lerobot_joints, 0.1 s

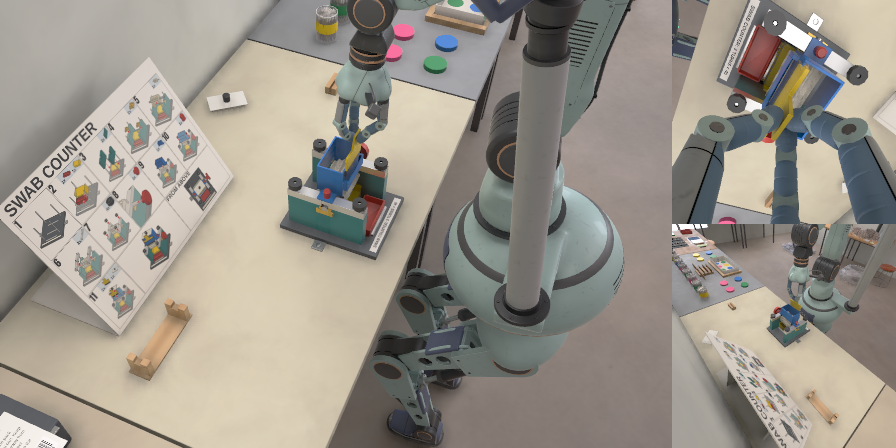R joints -8 -21 137 5 51 5, 242 58 224, 4 10 -99, 100 0 4, 0, tips 0 -9 146, 5 5 145, -5 5 145. Torso joints 208. Base. Camera -44 876 1013, 23 -60 -77, -92 -39 2
{"j1.pos": -8.1, "j2.pos": -20.7, "j3.pos": 136.6, "j4.pos": 5.1, "j5.pos": 51.1, "j6.pos": 5.0, "grip.pos": 0, "thumb_x.pos": 0.0, "thumb_y.pos": -8.6, "thumb_z.pos": 146.2, "index_x.pos": 5.3, "index_y.pos": 5.3, "index_z.pos": 144.7, "middle_x.pos": -5.1, "middle_y.pos": 5.3, "middle_z.pos": 145.3, "t1.pos": 207.6, "forward.pos": 0.0, "left.pos": 0.0, "turn_left.pos": 0.0}

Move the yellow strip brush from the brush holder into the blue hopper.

{"j1.pos": -8.1, "j2.pos": -19.9, "j3.pos": 136.9, "j4.pos": 5.1, "j5.pos": 49.9, "j6.pos": 4.9, "grip.pos": 16, "thumb_x.pos": 0.0, "thumb_y.pos": 14.6, "thumb_z.pos": 131.0, "index_x.pos": -18.5, "index_y.pos": -10.7, "index_z.pos": 124.7, "middle_x.pos": 19.8, "middle_y.pos": -10.8, "middle_z.pos": 123.4, "t1.pos": 207.6, "forward.pos": 0.0, "left.pos": 0.0, "turn_left.pos": 0.0}
